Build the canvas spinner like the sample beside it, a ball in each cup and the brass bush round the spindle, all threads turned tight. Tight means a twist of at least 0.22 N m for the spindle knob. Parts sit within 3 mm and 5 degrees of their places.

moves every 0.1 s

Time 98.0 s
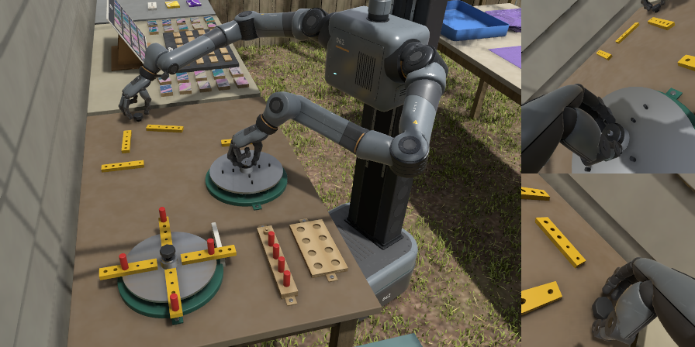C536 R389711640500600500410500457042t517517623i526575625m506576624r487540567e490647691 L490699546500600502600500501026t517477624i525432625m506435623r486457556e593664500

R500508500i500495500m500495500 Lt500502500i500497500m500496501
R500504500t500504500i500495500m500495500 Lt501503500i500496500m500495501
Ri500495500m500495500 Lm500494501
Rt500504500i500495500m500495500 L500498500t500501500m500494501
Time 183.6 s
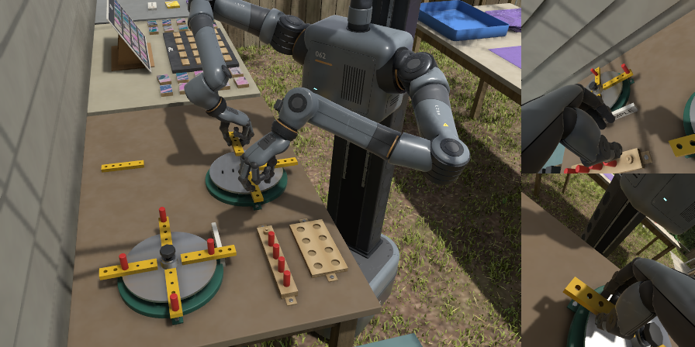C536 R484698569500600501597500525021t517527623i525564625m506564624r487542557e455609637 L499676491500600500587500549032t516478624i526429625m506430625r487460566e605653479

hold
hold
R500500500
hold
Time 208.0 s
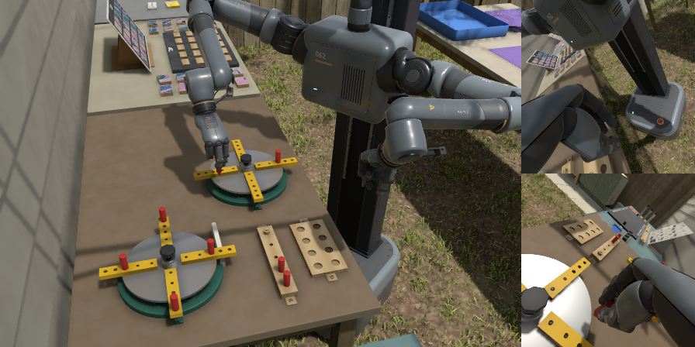C536 R471688532500600499539499408006t516535624i524555625m506559625r486542556e455608635 L571676483500600500526500403014t517468623i525438625m506438625r487460567e654630493

R481505535501494500500
R488506523
R493505511
hold
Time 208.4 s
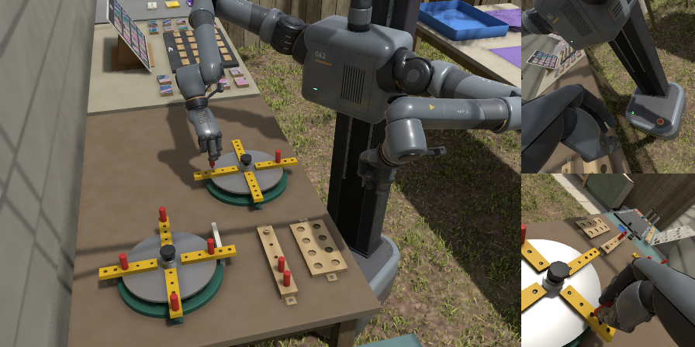C536 R466690540500600499542499409006t516535624i524555625m506559625r486542556e458609644 L571676483500600500526500403014t517468623i525438625m506438625r487460567e654630493

hold
hold
hold
R501502499
R501504499
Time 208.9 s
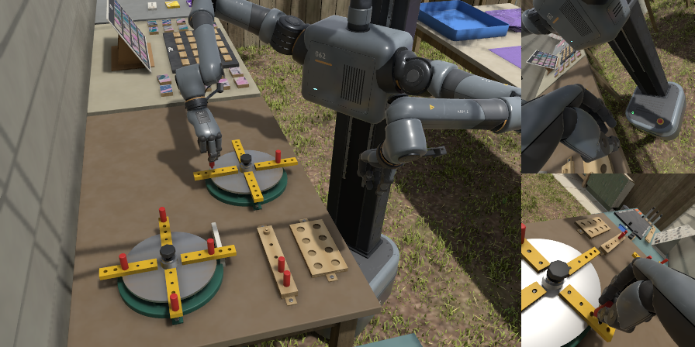C536 R466691540500600500542500409006t516535624i524555625m506559625r486542556e458609644 L571676483500600500526500403014t517468623i525438625m506438625r487460567e654630493

R501505499
R502505499501500500500
R501506499
R500506500
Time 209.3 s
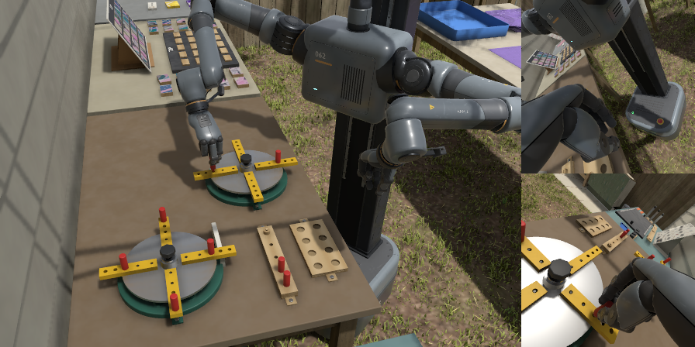C536 R467693540500600501542501409006t516535624i524555625m506559625r486542556e457610642 L571676483500600500526500403014t517468623i525438625m506438625r487460567e654630493

R500505500
hold
R500501500
hold
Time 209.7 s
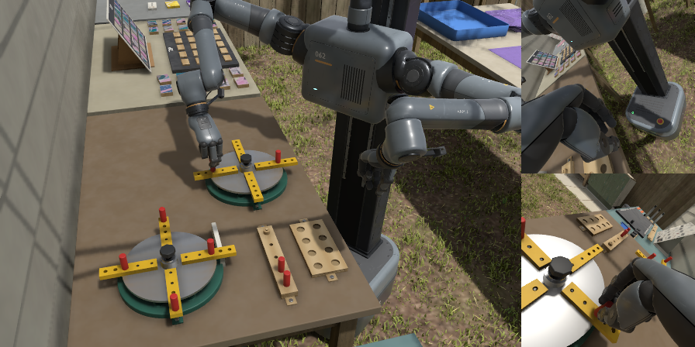C536 R467695540500600501542501409006t516535624i524555625m506559625r486542556e457610642 L571676483500600500526500403014t517468623i525438625m506438625r487460567e654630493

hold
R500502500t503513496i499492497m500494497 L486500492500496500500t500503500i500497500m500497500
R500504500t501504499i500497499m500498499 L471500484500491500500t500509500i501492500m500491500
R500504499t500499500i500501500m500501500 L459501476500483500500t500510500i501490500m500490500
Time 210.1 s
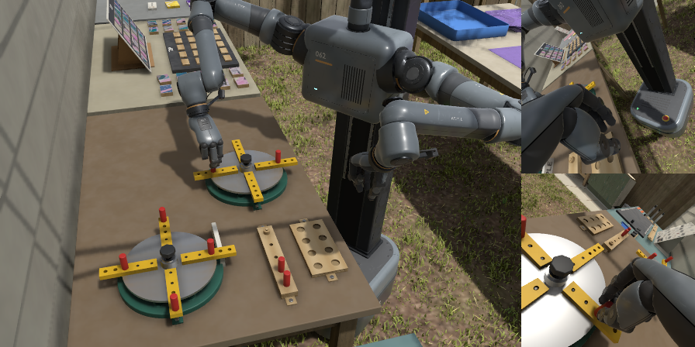C536 R467696540500600501542501409007t517534624i524556626m506559625r486542556e457611641 L562676478500600500535500406024t517473623i525433625m506433625r487460567e649635489

Rt500499500i500501500 L451501471500474500500
Rt500499500i500502500m500502500 L448500471500468500500i500497500
R500500501t500498500i500502500m500503500 L449500471499464500500e477505489
Rt500497500i500504500m500504500 L449501471499462500500
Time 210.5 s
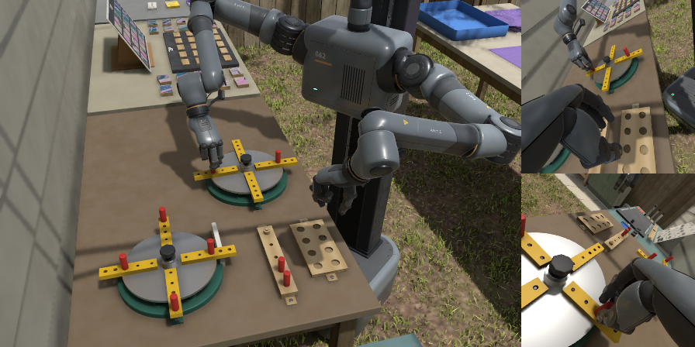C536 R467696540500600501542501409012t516531624i524558626m506562625r486542556e456611641 L540676465501600500576499435034t517478623i526428625m506428625r487460567e636642483

L450502470499461501500
R500497500t500500499i501505500m500500499r500499504 L450508470499462501500
R500492500t500501500m500498500r500499505 L451515471498465501500
R500488500i500502499r500500506 L459528477498470501500
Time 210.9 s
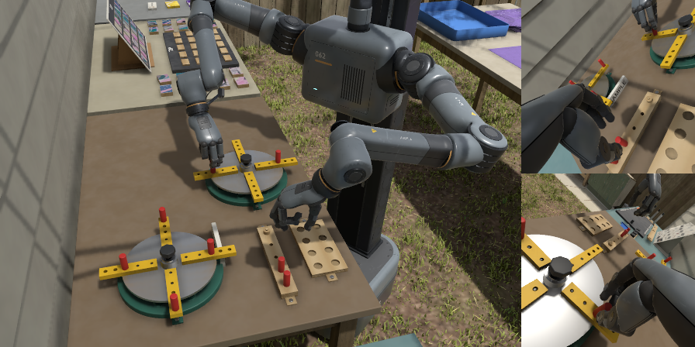C536 R467694540500600501542501409016t516531624i525563625m506563625r487541560e457610642 L518681453501600501599499483034t517478623i526428625m506428625r487460567e624645479

R500483500i500500499r500499506 L471539483499476501500
R500476501r500499505 L486539491499486501500
R497469500 L497531497
R486468497e504491502 L501517500
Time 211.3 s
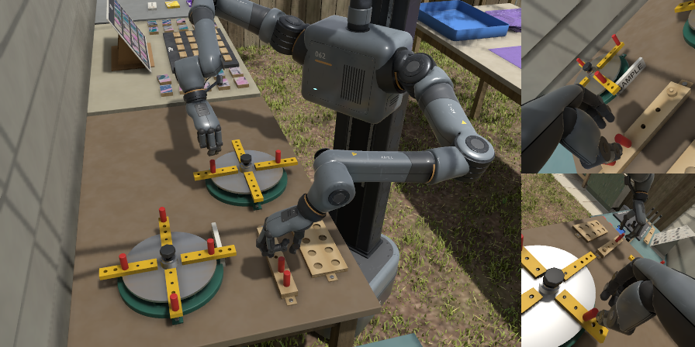C536 R465682540500600501542501409015t516531624i525563625m506562625r487541566e459608645 L512695450501600501600499500034t517478623i526428625m506428625r487460567e619652479

R474472495r500500501
R465482493499500500500 L500501500
R461492492
R468498494
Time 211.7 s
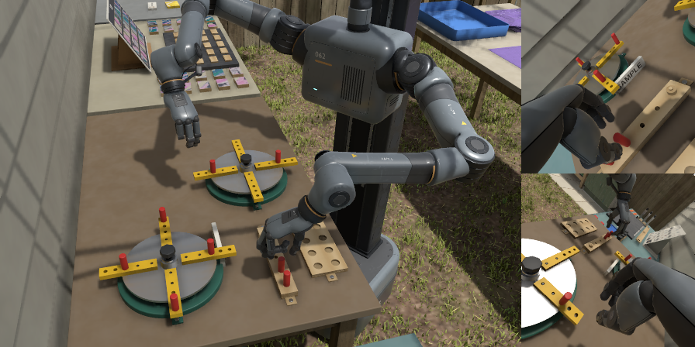C536 R450676537500600500542500409015t516531624i525563625m506562625r487541567e458607642 L512696450500600500600500500034t517478623i526428625m506428625r487460567e620653480

R478499496
R489500498500500500500 L501500500
R496500499
hold
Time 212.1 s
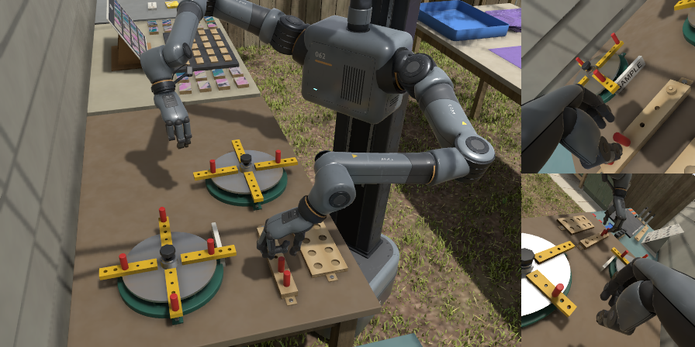C536 R445676536500600500542500409015t516531624i525563625m506562625r487541567e457607639 L512696450500600500600500500034t517478623i526428625m506428625r487460567e620653480

hold
L501509500t500497500i500503500m500503500
L501517500t500495500i500505500m500506500
L500517500
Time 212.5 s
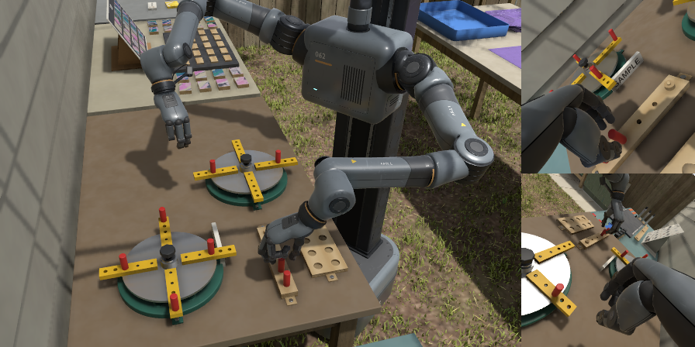C536 R445676536500600500542500409015t516531624i525563625m506562625r487541567e457607639 L512701450500600500600500500027t517475623i525432625m506432625r487460567e620654480

L500512500t500496500i500505500m500506500
L500506500t500497500i500505500m500506500
Lt500497500i500505500m500506500
L500500500t500497500i500505500m500506499
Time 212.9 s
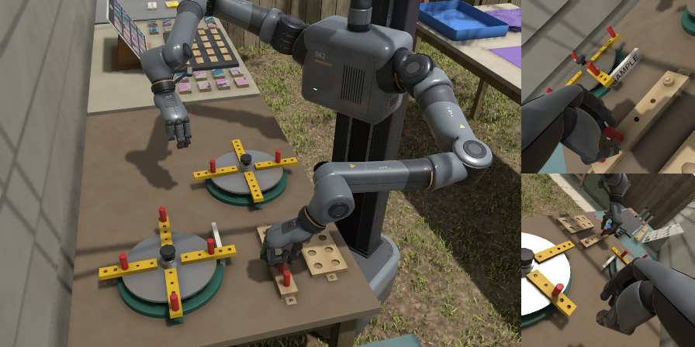C536 R445676536500600500542500409015t516531624i525563625m506562625r487541567e457607639 L512703450500600500600500500017t517472623i525437625m506439625r487460567e620656481

Lt500496500i500505500m500506499
Lt500496500i500505500m500505500
Lt500496500i499505500m500504500
Lt500501500i500502500m500501500
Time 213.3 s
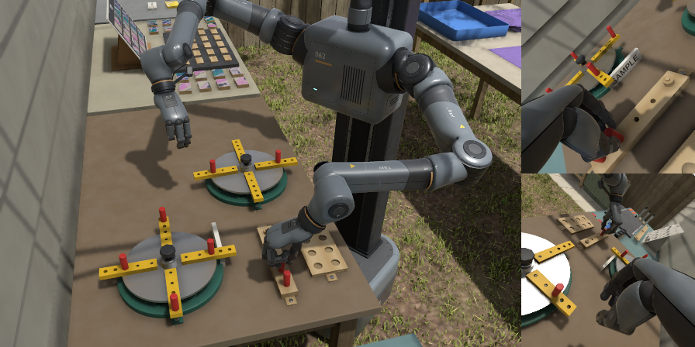C536 R445676536500600500542500409015t516531624i525563625m506562625r487541567e457607639 L512703450500600500600500500010t517469624i524442625m506444625r487460567e620656481

Lt501494498i500503498m500502498r500500499
Lt501488496i500505497m500504497r500500497
Lt502483495i499507497m500506497
L500497500t501485496r500500497
